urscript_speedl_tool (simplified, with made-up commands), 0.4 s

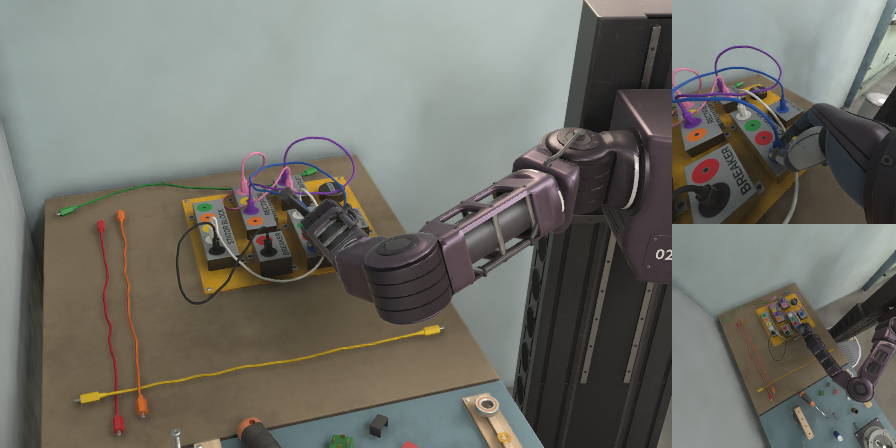R -39 786 1152, -46 78 43, 69 1 72, 0, tips 17 31 104, 14 48 104, 6 38 53, -9 36 47, -18 35 43. Base. Camera 829, -1 55 84, 100 1 0

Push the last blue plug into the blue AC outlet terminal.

speedl(in_tool([0.008, -0.001, -0.007, -0.01, 0.01, 0.00]), a=5)
rq_move(255)
set_thumb([-0.012, -0.087, 0.046])
set_index([-0.019, 0.085, 0.048])
set_middle([0.000, -0.003, 0.018])
set_ring([0.000, -0.003, 0.016])
set_little([0.001, -0.005, 0.015])
set_base([0.000, 0.000, 0.000])
